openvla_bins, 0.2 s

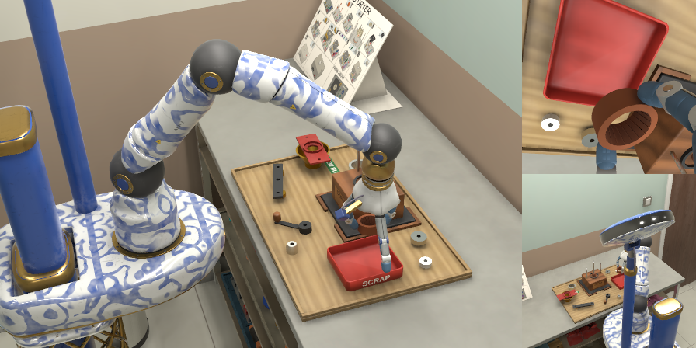R 229 110 1557, 5 66 75, -14 -74 66, 106, tips 0 -112 126, 32 16 149, -31 15 148. Base. Camera 1115, -6 -82 -57

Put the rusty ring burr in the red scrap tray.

129 156 125 124 110 117 163 128 128 128 128 128 128 128 128 128 128 128 128
